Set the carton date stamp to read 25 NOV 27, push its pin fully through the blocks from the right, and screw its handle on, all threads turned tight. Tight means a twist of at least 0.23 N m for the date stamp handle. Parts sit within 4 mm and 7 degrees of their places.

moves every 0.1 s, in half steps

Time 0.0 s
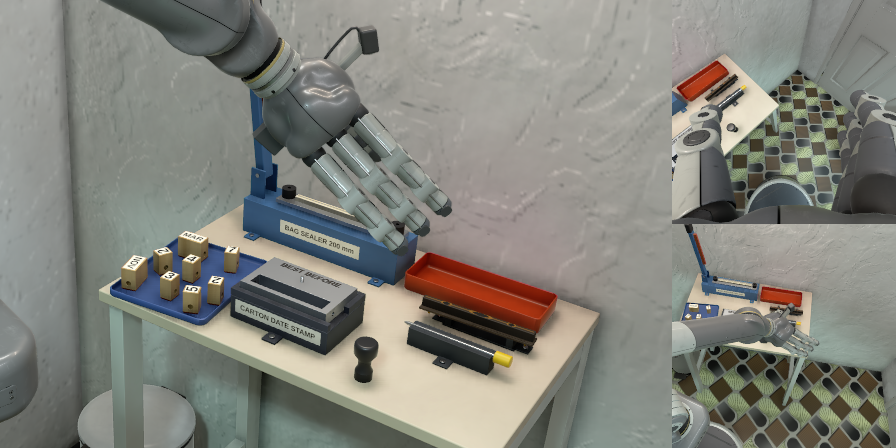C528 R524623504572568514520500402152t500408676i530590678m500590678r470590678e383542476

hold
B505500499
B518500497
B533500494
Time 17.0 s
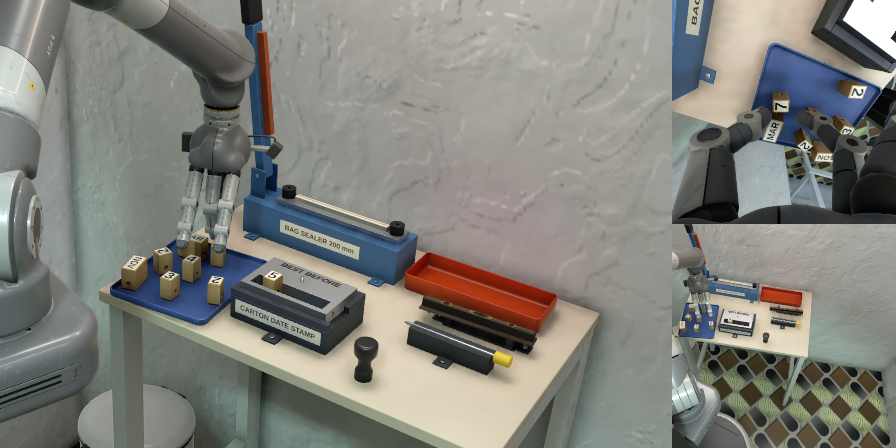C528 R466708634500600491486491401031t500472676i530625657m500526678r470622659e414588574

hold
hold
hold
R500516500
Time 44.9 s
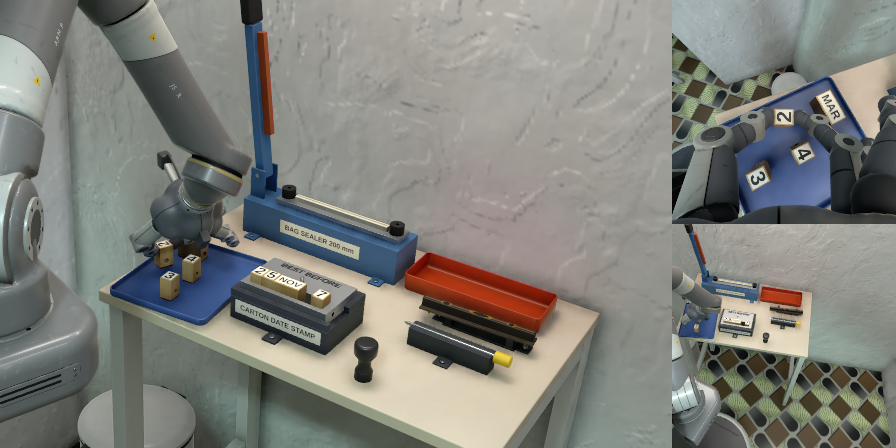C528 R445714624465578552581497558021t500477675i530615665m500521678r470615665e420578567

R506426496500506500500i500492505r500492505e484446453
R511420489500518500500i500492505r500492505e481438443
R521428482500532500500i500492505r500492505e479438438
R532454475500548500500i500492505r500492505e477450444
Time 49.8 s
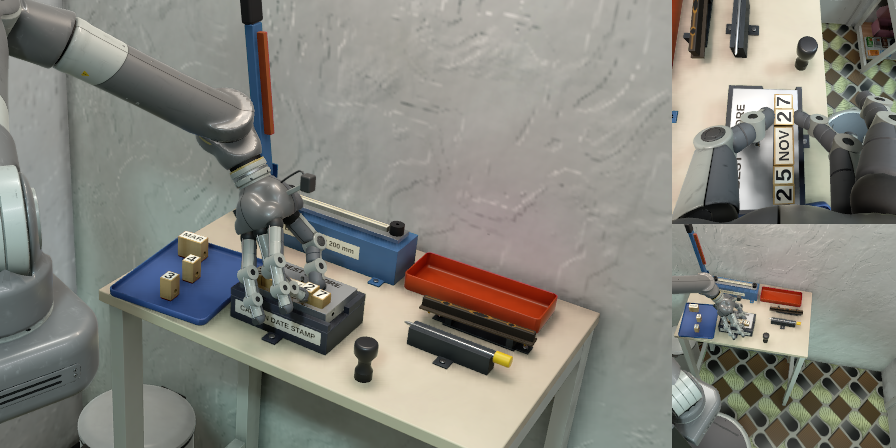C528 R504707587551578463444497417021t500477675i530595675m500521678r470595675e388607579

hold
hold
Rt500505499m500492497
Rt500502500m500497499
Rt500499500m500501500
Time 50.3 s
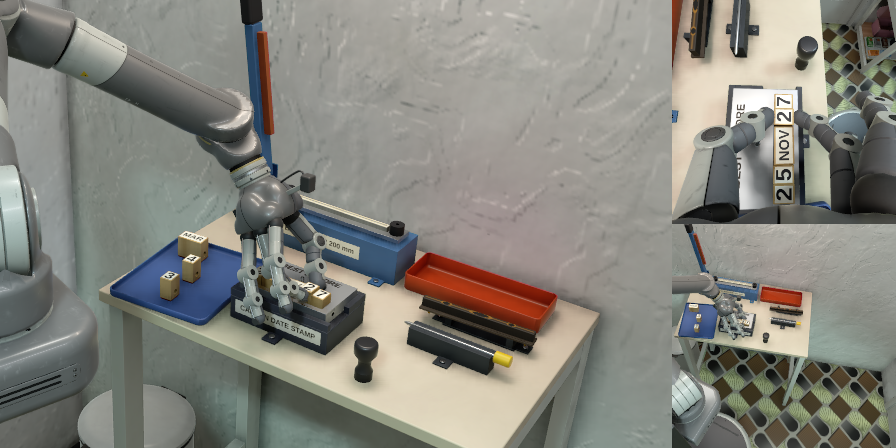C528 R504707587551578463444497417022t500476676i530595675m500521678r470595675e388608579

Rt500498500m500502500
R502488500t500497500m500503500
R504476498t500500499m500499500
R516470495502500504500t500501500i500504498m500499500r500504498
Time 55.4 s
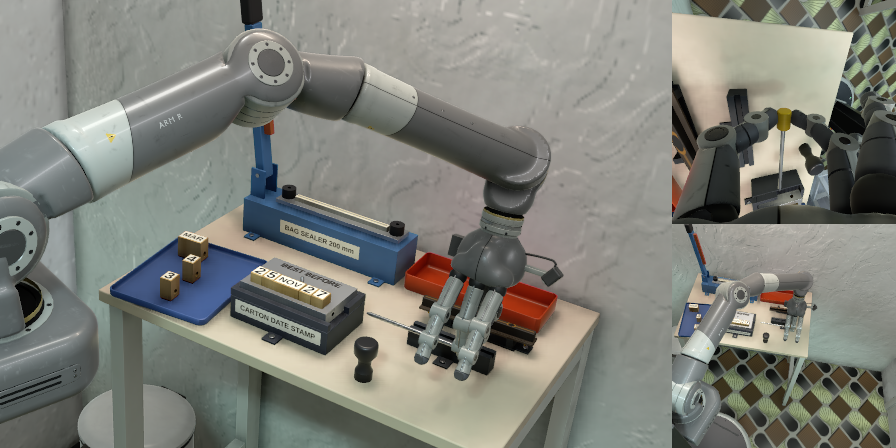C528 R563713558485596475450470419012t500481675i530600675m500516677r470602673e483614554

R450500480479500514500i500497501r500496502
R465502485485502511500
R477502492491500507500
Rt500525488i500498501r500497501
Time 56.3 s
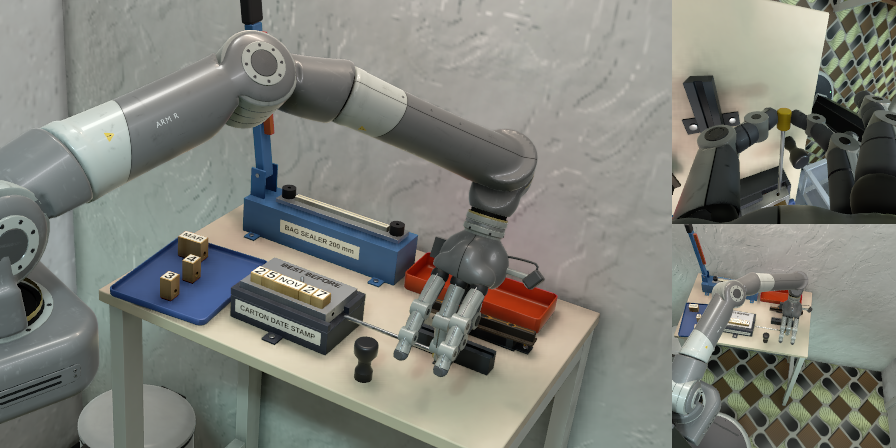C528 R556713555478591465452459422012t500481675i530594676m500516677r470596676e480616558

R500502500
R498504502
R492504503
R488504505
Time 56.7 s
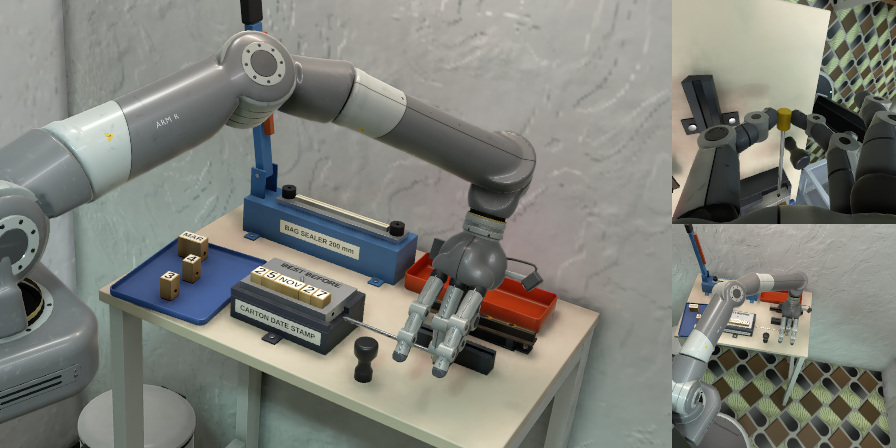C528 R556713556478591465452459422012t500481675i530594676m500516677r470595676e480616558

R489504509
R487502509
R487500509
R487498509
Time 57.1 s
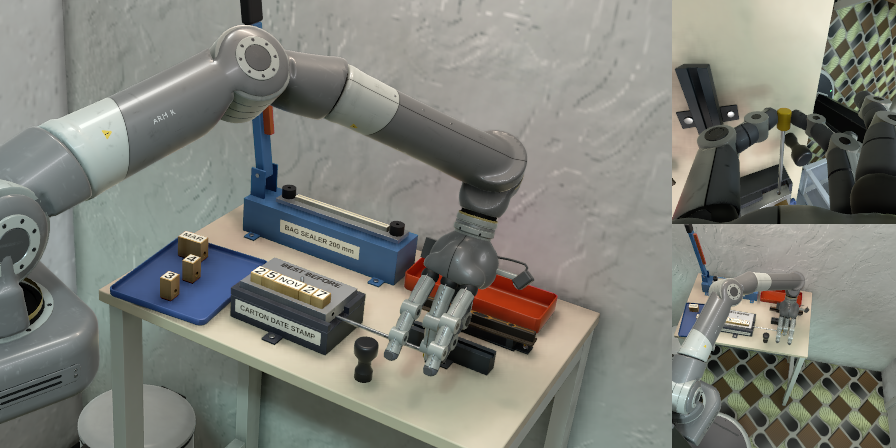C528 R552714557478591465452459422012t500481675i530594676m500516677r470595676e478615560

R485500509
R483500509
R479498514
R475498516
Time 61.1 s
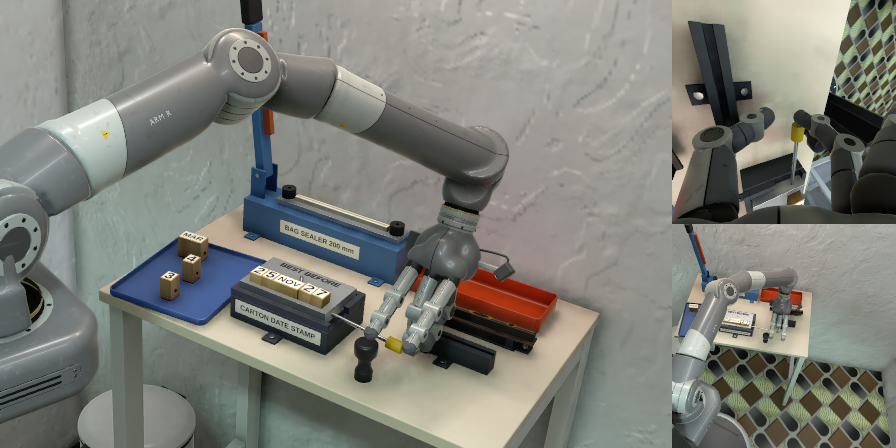C528 R548717567478591465452459422024t500476675i530625657m500523678r470623658e475617563

R494510501r500502498
R490508503
R489502507
R487496509
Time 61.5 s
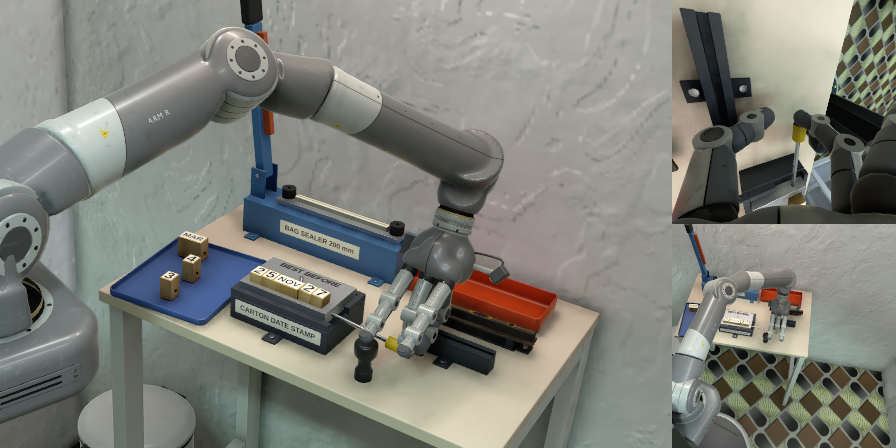C528 R546718567478591465452459422024t500476675i530625657m500523678r470623659e474617564

R485492511
R481490516
R477490518
R474494520
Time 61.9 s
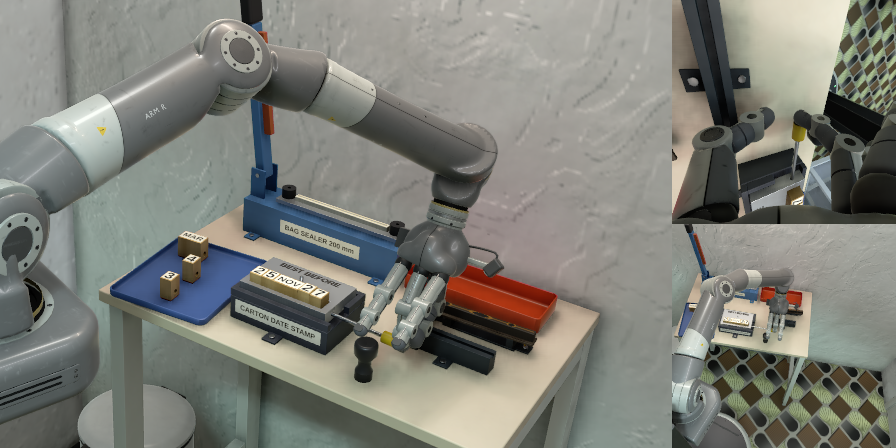C528 R544716569479591465453459422024t500476675i530625657m500523678r470623659e471615565

R468498523
R464500525
R462500527
R462502525t500499501
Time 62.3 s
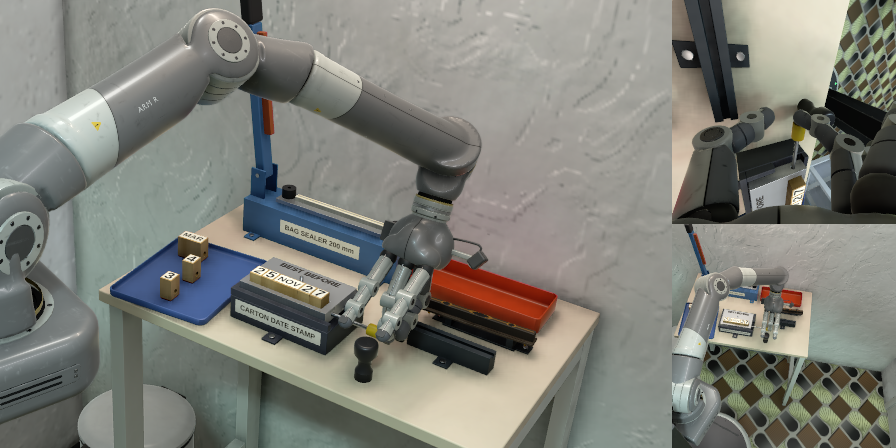C528 R538716573479591465453459422023t500476675i530625657m500522678r470623659e467613568

R464502525
R464500523m500501501
R462500525
R462502525
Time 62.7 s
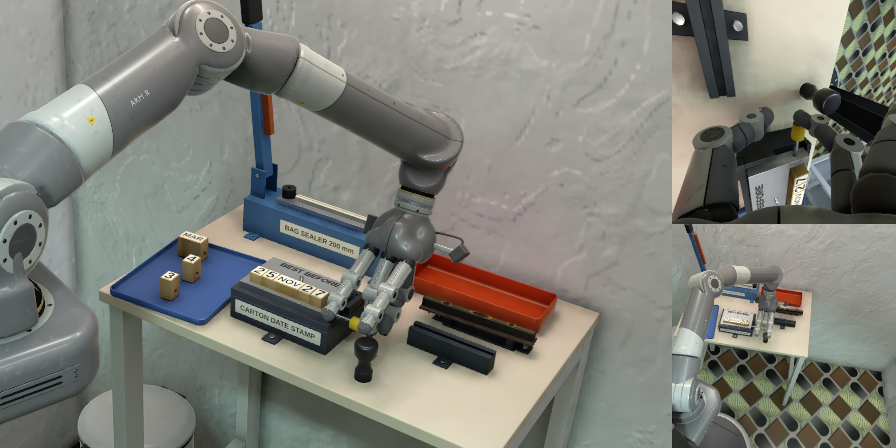C528 R532716576479591465453459422024t500475676i530625657m500522678r470623659e462611570

R464502523
R469502519m500502500
R475502516
R479502514
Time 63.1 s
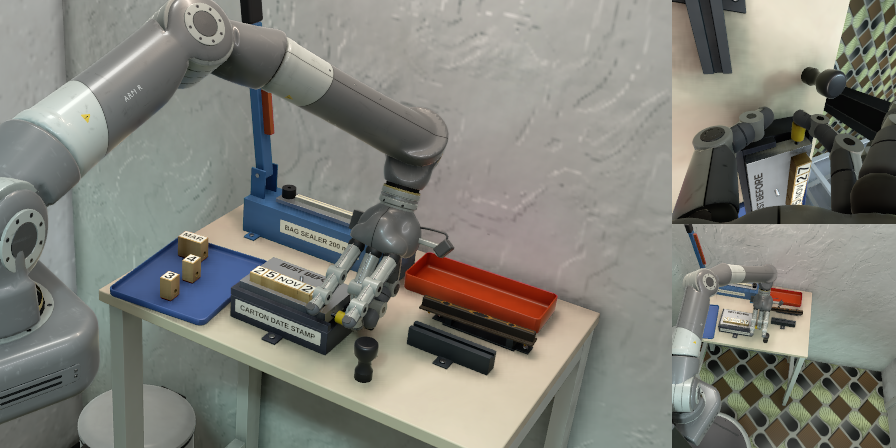C528 R527716580479591465453459422024t500475676i530625657m500522678r470623659e458609572

R479502514
R479502514
R481500512
R485500509m500502501
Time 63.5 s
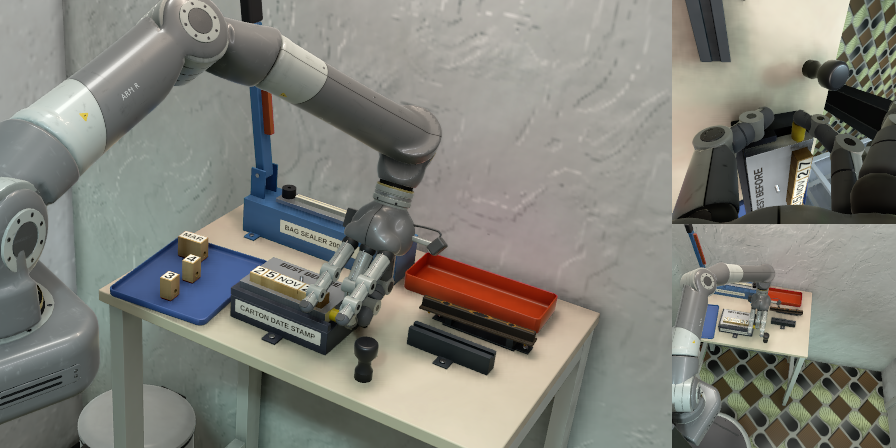C528 R525716581479591465453459422024t500475676i530625657m500522678r470623659e457609573

R485502511m500503501
hold
Rm500503501
R487502507
R498500500
R510496495
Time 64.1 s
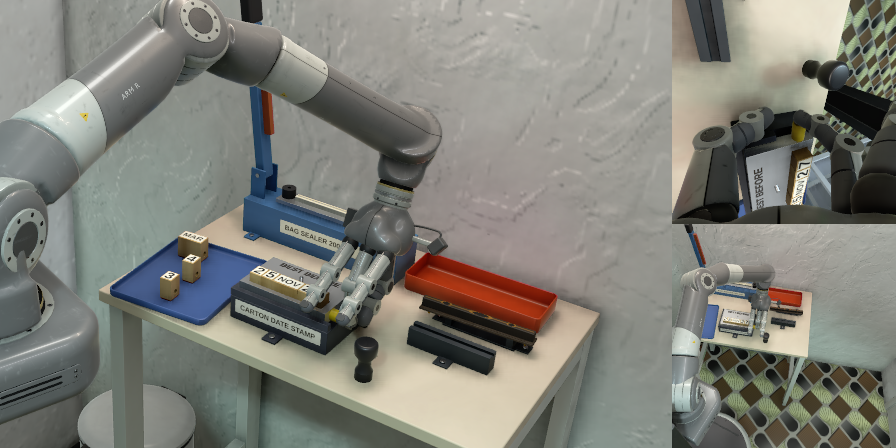C528 R525716581479591465453459422025t500475676i530625657m500523678r470623659e457609572

R510484495m500503501
R506470496t500496500m500506501
R501452494502492498500t500491500m500509500
R501442490504482498500m500507499
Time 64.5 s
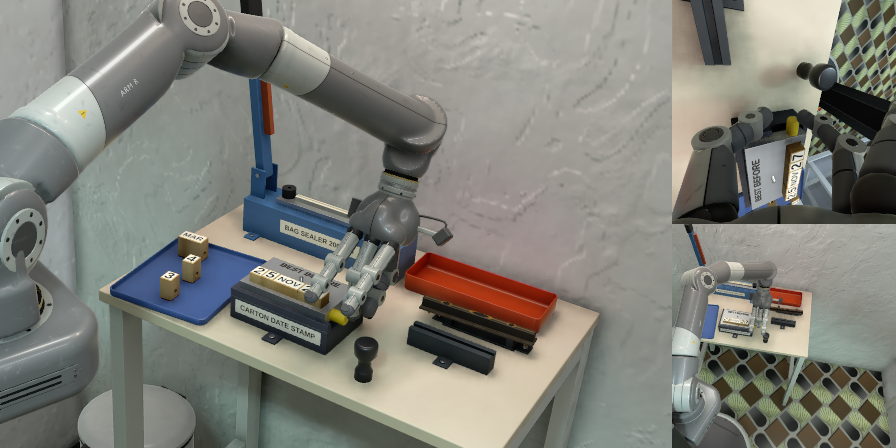C528 R526710580480592465454460421034t500472676i530625657m500529679r470623659e457605571

R499452486506466498500
R498472482510452497500
R498486478512440497500
R498494474514430497500
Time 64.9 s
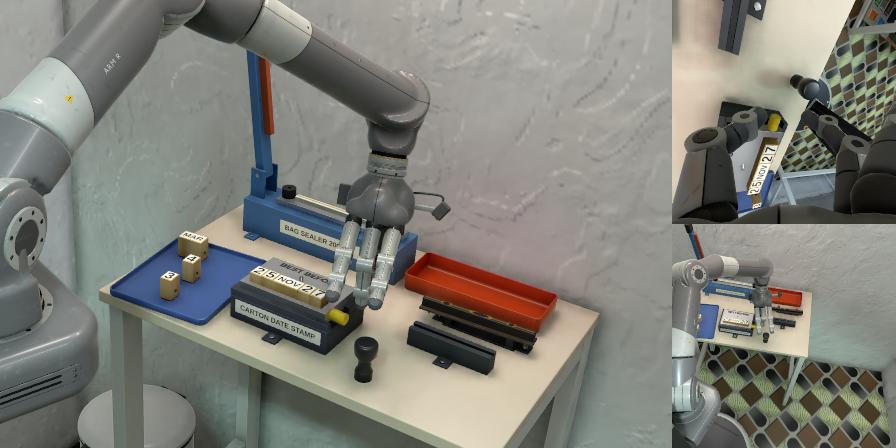C528 R527702576494594468484467407043t500466676i530625657m500533678r470623659e449591568

R496498472516426499500
R498498472516426501500
R500498472514426503500
R500500472514426505500
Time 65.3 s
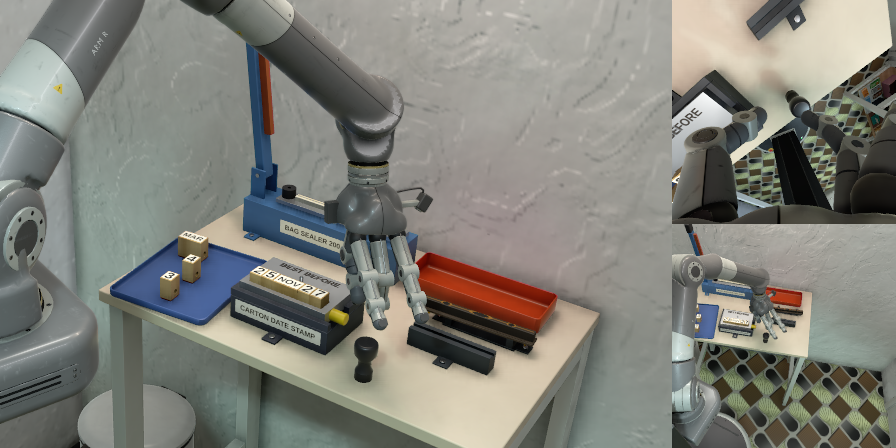C528 R526702570508598480539479411044t500466676i530625657m500533678r470623659e446575557

R501500470513428509500
R501500470513428511500
R504502472511428511500
R504502474509430513500
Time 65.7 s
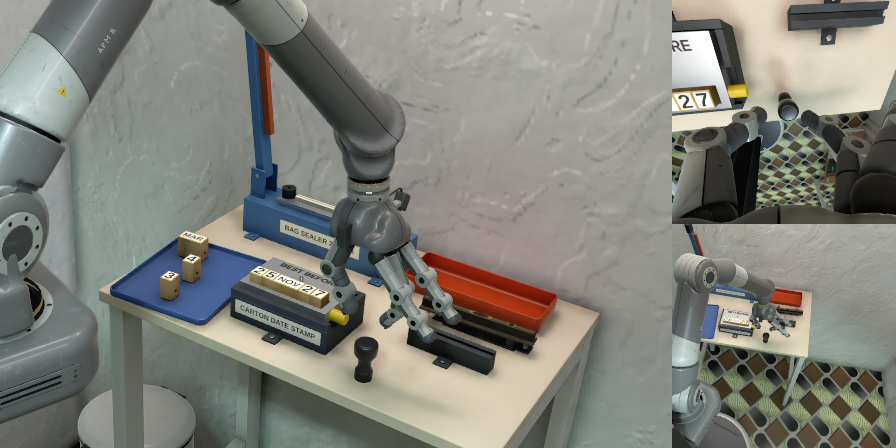C528 R527703564508600494583490445044t500466676i530625657m500533678r470623659e454566542

R502502478507438513500
R502504480505450510500
R501502486503466508500
R499502494502482506500
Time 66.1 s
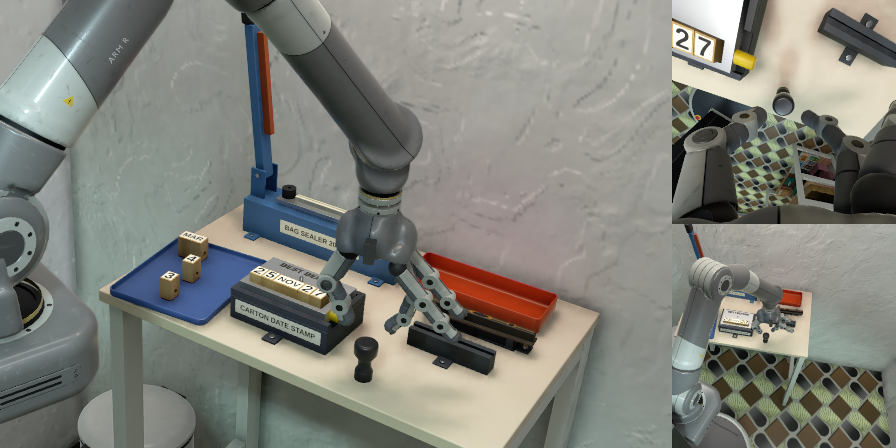C528 R527703560501600500598499481044t500466676i530625657m500533678r470623659e461565533

R500502498500492502500
hold
hold
hold
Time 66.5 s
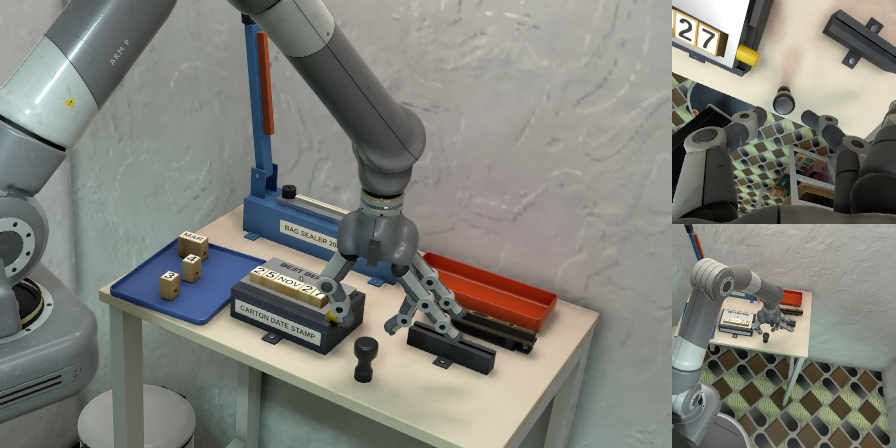C528 R527703560500600500599500484044t500466676i530625657m500533678r470623659e462565532

R500516500
R500534500
R500542500
R500542500
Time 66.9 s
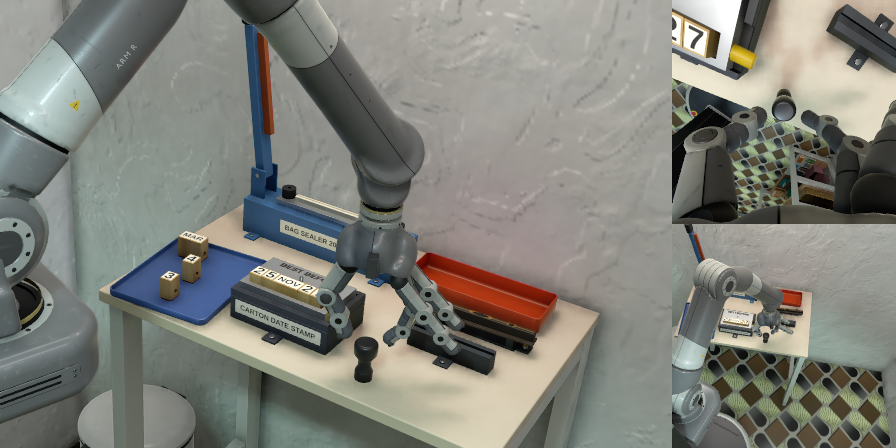C528 R527710560500600500599500484044t500466676i530625657m500533678r470623659e465568534

R500530500
R500520500t500505500m500496500r500502498
Rt500506500m500490500
R500504500t500506500m500495500
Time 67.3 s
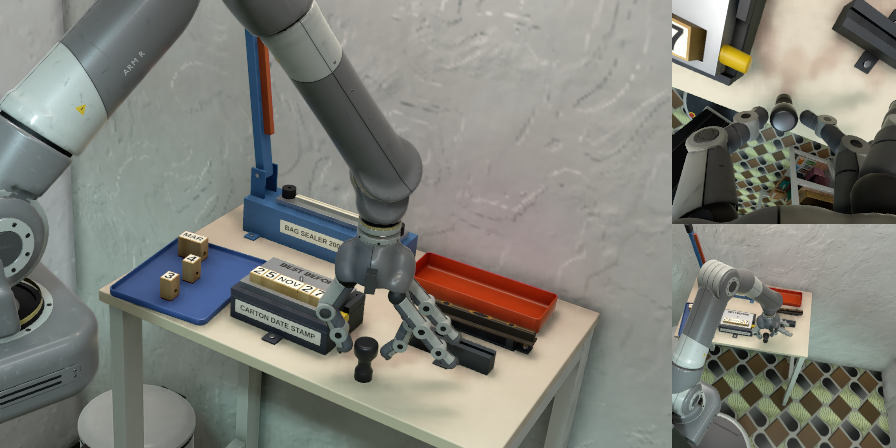C528 R527715560500600500599500484037t500469676i530625657m500529678r470622659e467571536

Rt500506500m500495500
Rt500502499
Rt500505498i500498502m500491497r500500499
Rt500508497i500494505m500485495r500496503
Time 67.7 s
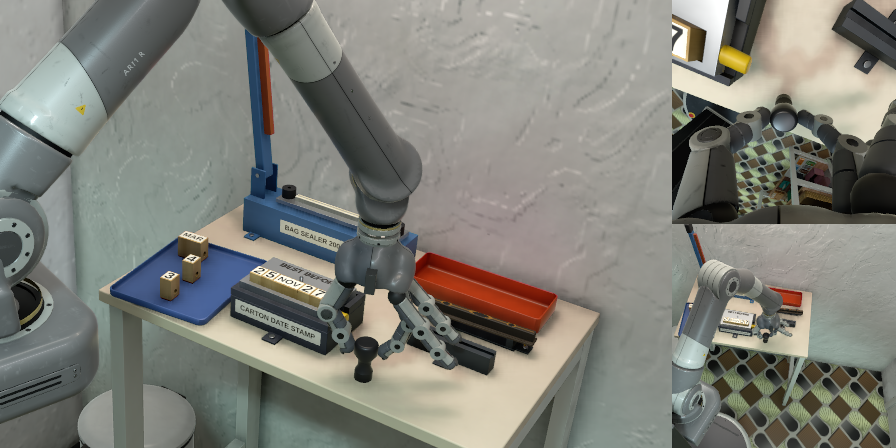C528 R527715560500600500599500484031t500472676i530624658m500526678r470620661e467571536

R500498498t500509497i500492507m500485495r500493506
R500484498t500510497i500492506m500485495r500493505
R500464500i500492506r500495503
R496436504500496500500i500492506r500496503
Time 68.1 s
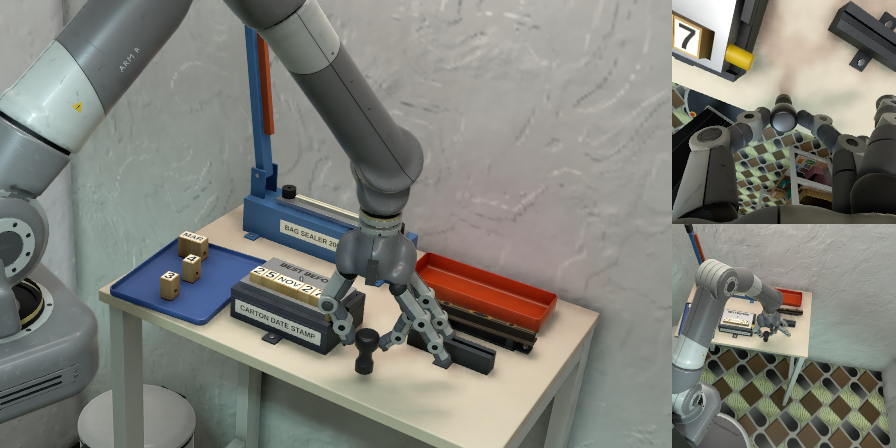C528 R527709560500600500599500484030t500472676i530614666m500525678r470610668e466569535

R493414511500490500500i500492505r500493504
R486412523500474500500i500492505r500493504
R477424538500456500500r500496502
R466454555498440502500i500493504r500495503
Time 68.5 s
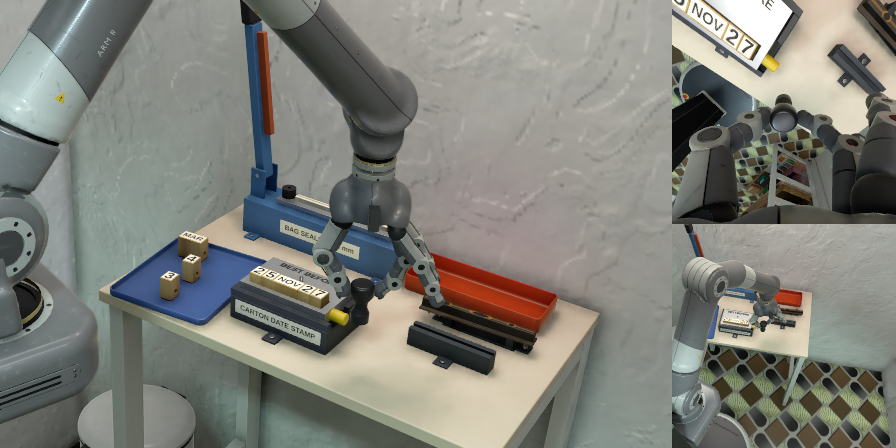C528 R523691566501600501599499510030t500472676i530605671m500525678r470604672e457560529

R458480568498426502500r500495503
R454494574500418500500
R454498574500416500500i500496502r500498501
R452504574500416500500
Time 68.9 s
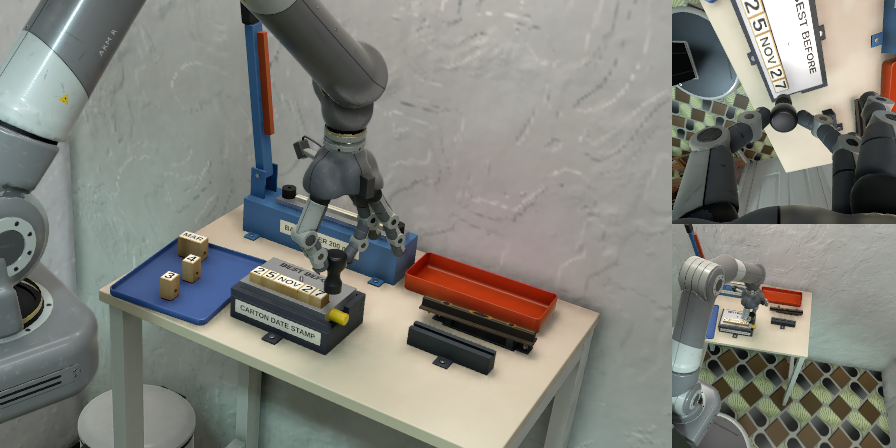C528 R513690582500600500574500567030t500472676i530599675m500525678r470600675e454559530

R454508574500418500500
R459512568500426502500
R464516555500438502500i500498501r500499500
R477514538500458500500
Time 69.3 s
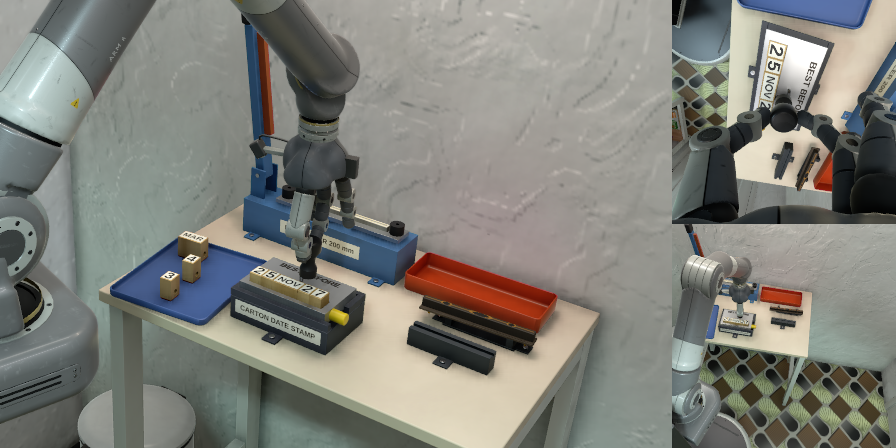C528 R504693596500600499530501595030t500472676i530598675m500525678r470599675e456562535

R486508521502476500500
R493504509502490500500r500497501
hold
hold
R500502500
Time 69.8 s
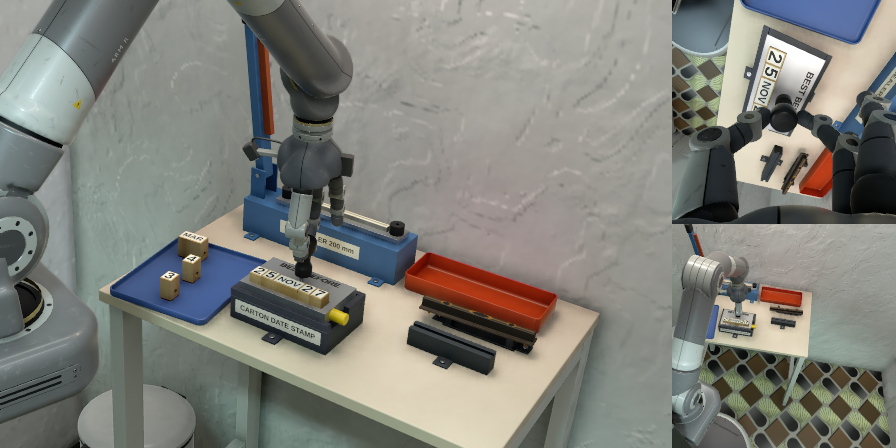C528 R503694598500600500523500597030t500472676i530597676m500525678r470596676e456563536

R498506500500500502500
R498508500
R500508502
R500506500
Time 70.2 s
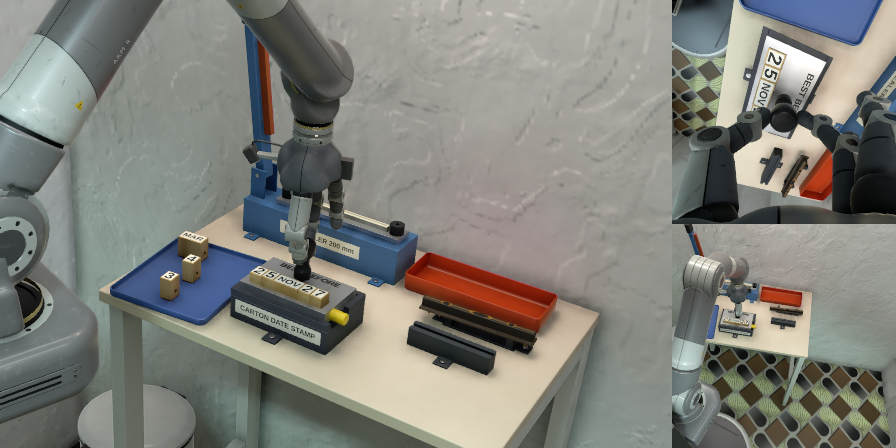C528 R502695598499600500523500597030t500472676i530597676m500525678r470596676e457564536

R498506500
R500508500
R500508500
R500506500
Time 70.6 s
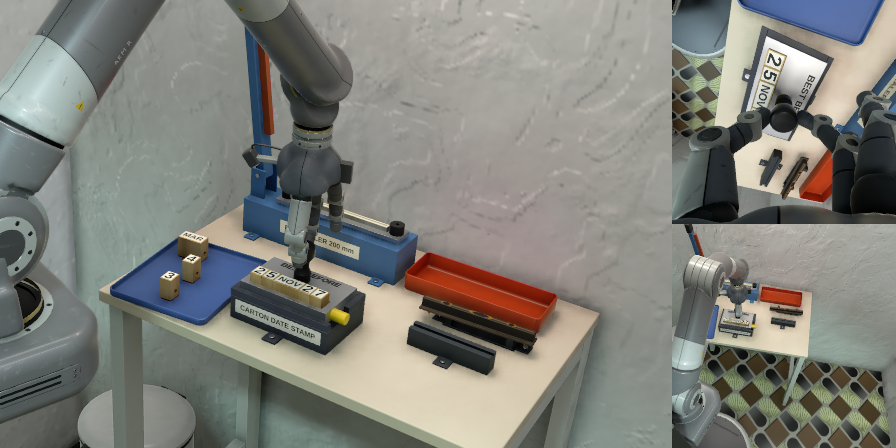C528 R502697598500600500523500597030t500472676i530597676m500525677r470596676e457564537

R500500500
hold
hold
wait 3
R500500498500546500500
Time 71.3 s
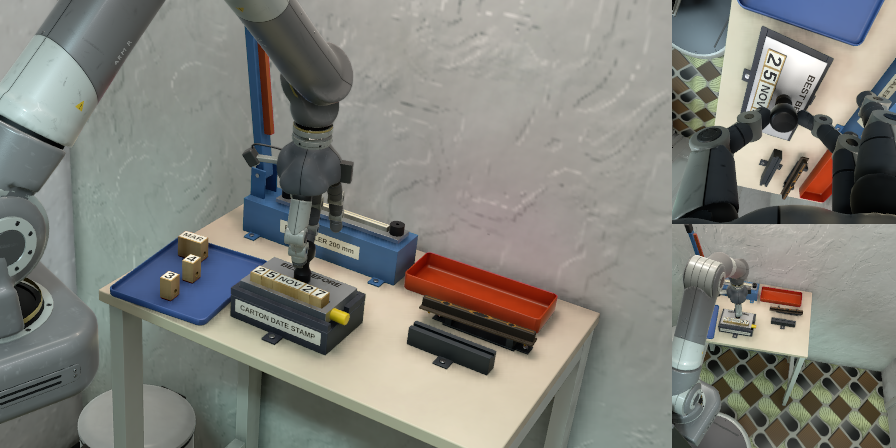C528 R502697598499600500523500597030t500472676i530597676m500525677r470596676e457564537

R500500498500590500500
R500500498500604500500
R500500498500606500500
R500500498500606500500
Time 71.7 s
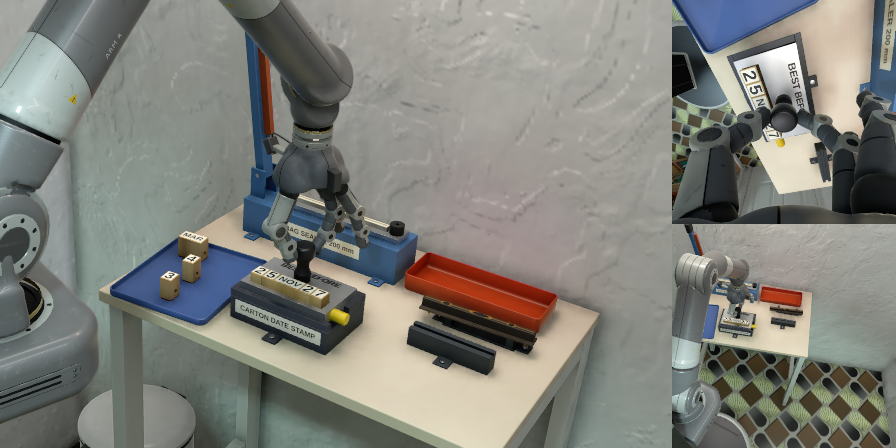C528 R502697598500600501583500556030t500472676i530597676m500525677r470596676e452564541

R500500498500606500500
R500500498500606500500
R500500498500606500500
R500500498500606500500
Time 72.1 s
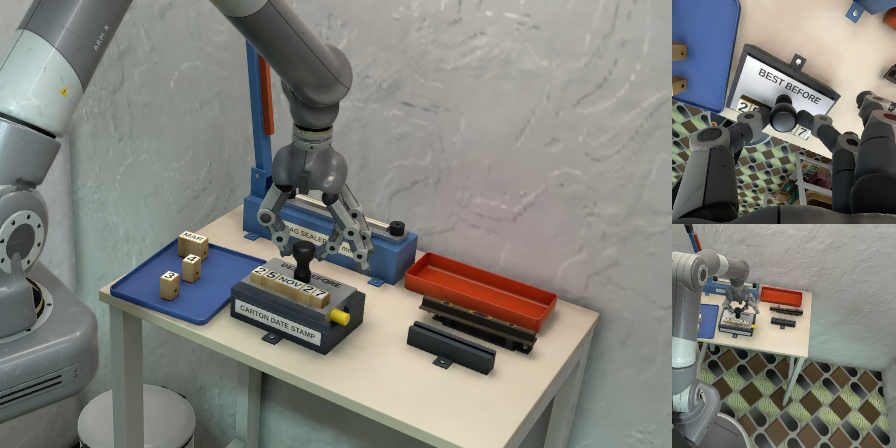C528 R503697598500600501597500477030t500472676i530597676m500525677r470596676e446565546

R498500498500604500500
R498500498498604500500
R498500498498606500500
R498502498500606500500
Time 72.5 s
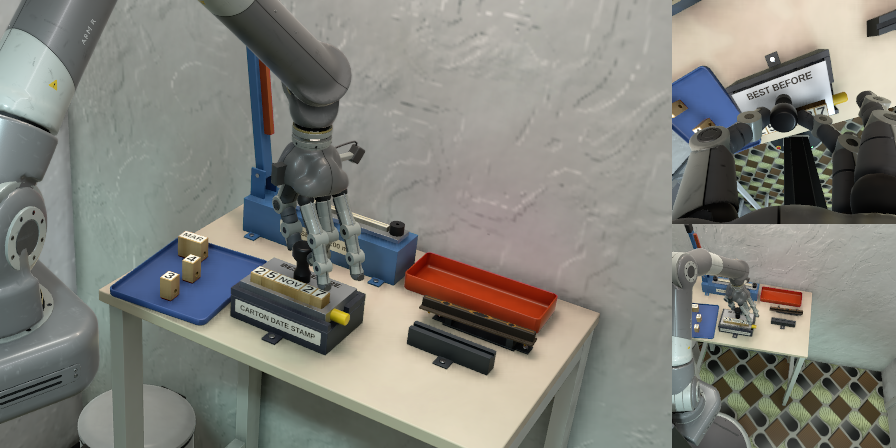C528 R503697597500600500550500413030t500472676i530597676m500525677r470596676e439567552

R498502498500604500500
R498500498500604500500
R498500498500606500500
R498502500498606500500
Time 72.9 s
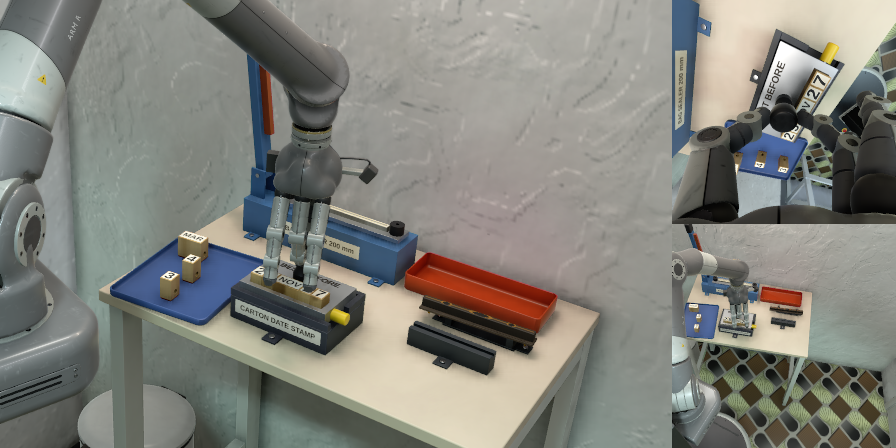C528 R502697597500600500471500404030t500472676i530597676m500525677r470596676e432570558

R498502500498604500500
R498502500500604500500
R498502500500606500500
R498502500498604500500
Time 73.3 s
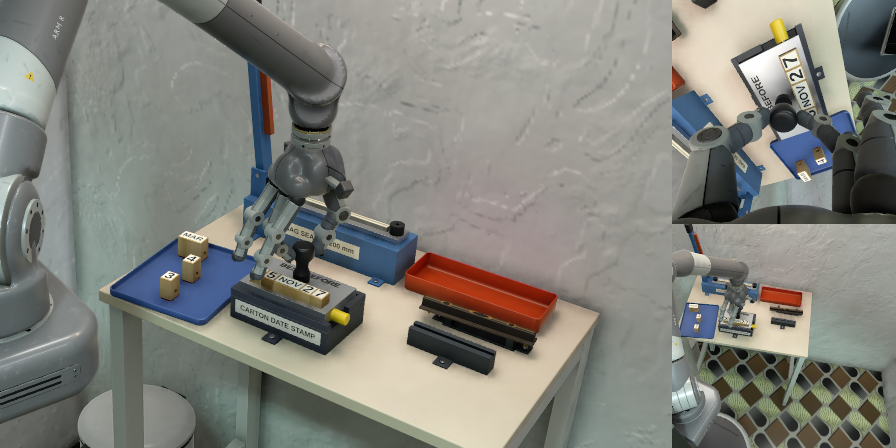C528 R502697597500600500410500456030t500472676i530597676m500525677r470596676e424577565

R500502500498598500500e448562553
R500502500500574500500e439584561
R500502500500548500500e445594557
R500502500500536500500e452602550
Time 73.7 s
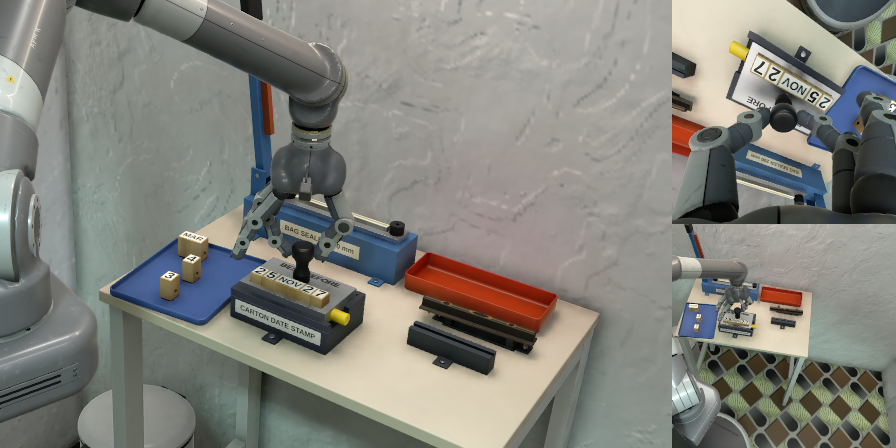C528 R502697597500600500400500509030t500472676i530597676m500525677r470596676e412593577

R500502500500534500500e458610546
R500502500500532500500e467622541
R500502500500532500500e477624532
R500500500500522500500e487584517
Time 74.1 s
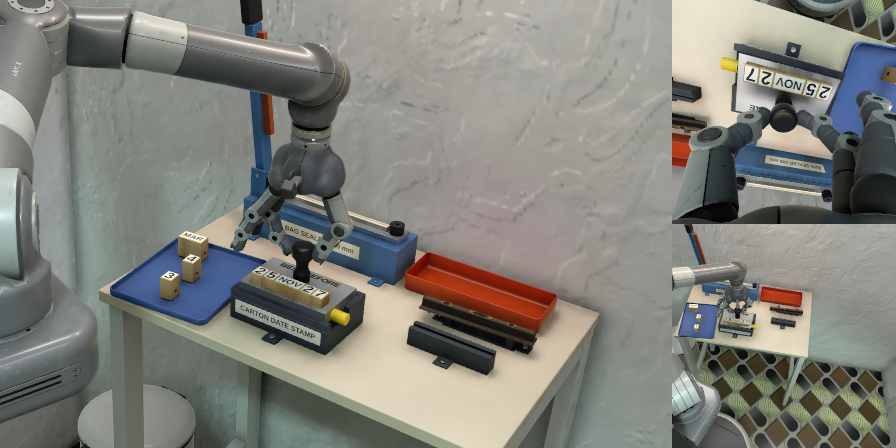C528 R502697598500600500406500535030t500472676i530597676m500525677r470596676e404619585

hold
hold
hold
Rt500508498m500488497r500499500e500512502
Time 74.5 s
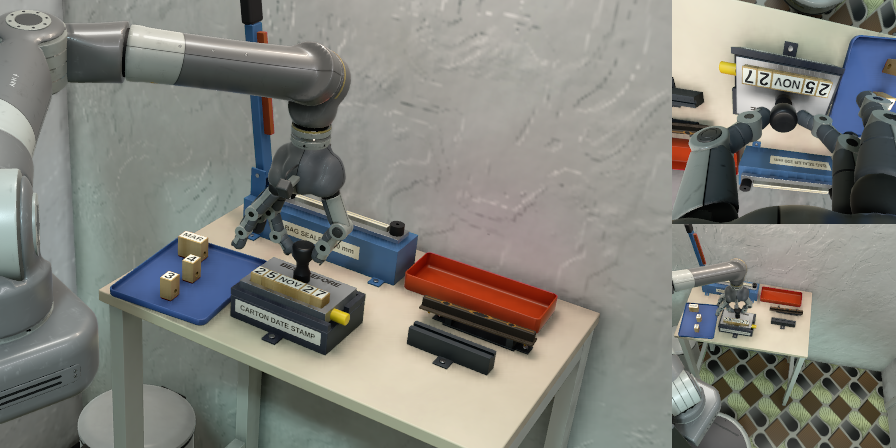C528 R502697598500600500409500541030t500472676i530597676m500525677r470596676e404622586

Rt500504499m500495499e502522504
Rt500499500m500501500r500501500
R500502500500492500500t500498500m500502500r500501500e502514502
R500502500500454500500t500497500m500503500e500488498
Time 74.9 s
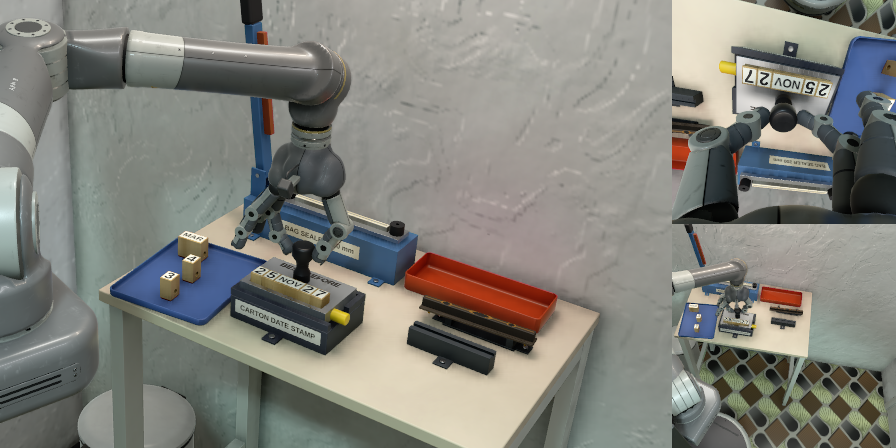C528 R502697598500600500408500539033t500470676i530597676m500527678r470596676e404626587

R500502500500412500500t500497500m500503500
R500498498500394500500t500497500
R500498496500392500500
R500500498500392500500i500512494m500501500r500512494e509446487
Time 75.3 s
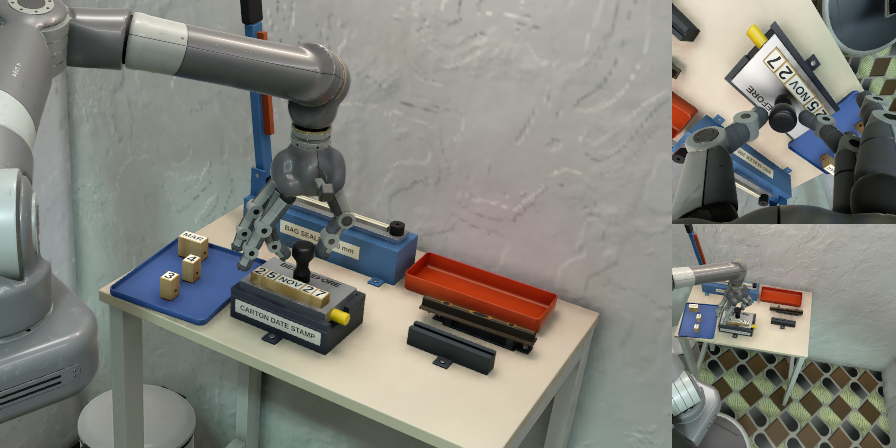C528 R502697597500600500406500466039t500467676i530597676m500529678r470596676e405614584

R500500500500392500500i500517490m500501500r500517490
R502498500500392500500i500515491m500501500r500516490
R502498500500392500500i500515488m500501500r500515489
R502498498500394498500i500513489r500513490
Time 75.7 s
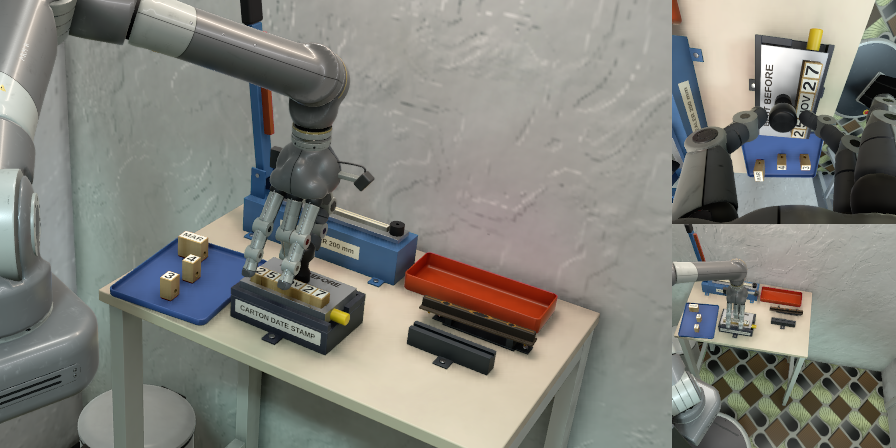C528 R502697597500600500463500407040t500467676i530613667m500530678r470614665e409601580

R500500500500394500500
R498500500500392500500i500507494r500506495e524448474
R502498500500392500500i500507494
R500498500500392500500
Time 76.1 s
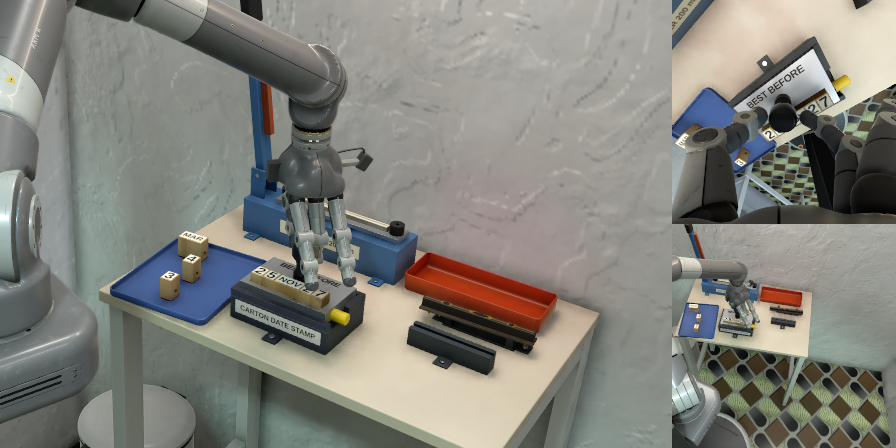C528 R502697597500600500544500410041t500467676i530620661m500531678r470624658e415589574

R500498500500392500500
R500500500500394500500i500503497
R500500500500394500500
R500500500500392500500
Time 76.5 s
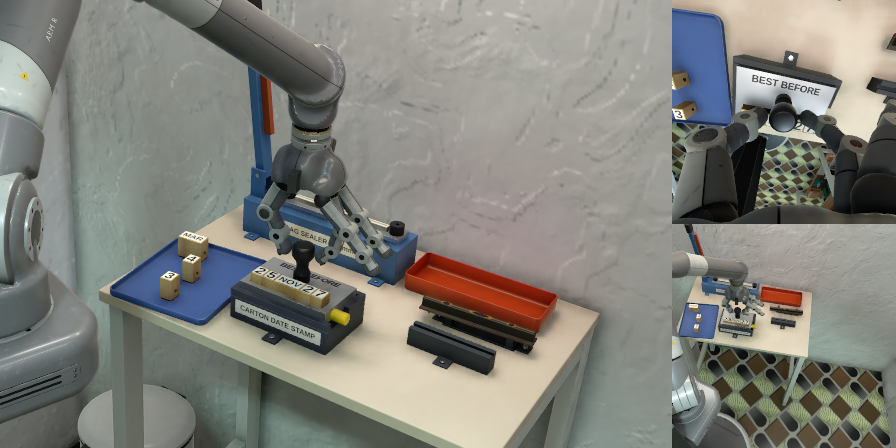C528 R502697598500600500596500472041t500467676i530622659m500531678r470624657e423578567

R500498500500392500500i500503497
R500498500500394502500i500504496
R500500500500392502500
R502500500500392500500e532480473
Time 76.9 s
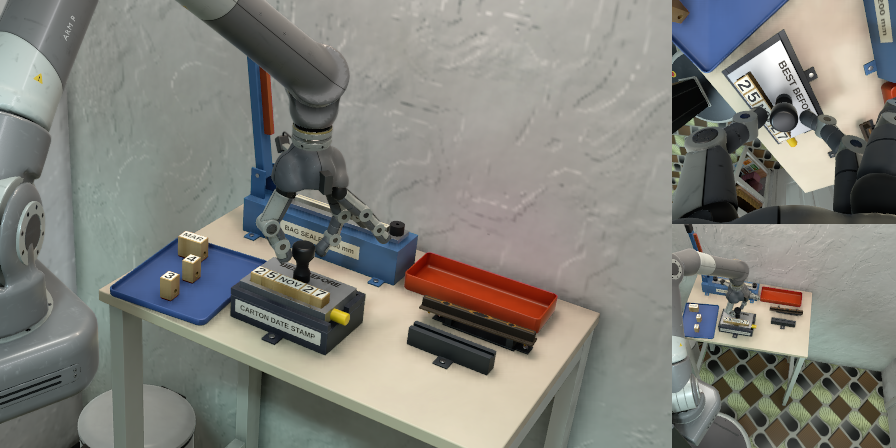C528 R502697598500600500585500553041t500467676i530622659m500531678r470624657e432571559

R500500500500394500500
R498500500500394500500
R500500500500392500500
R500498500500394500500e526488474
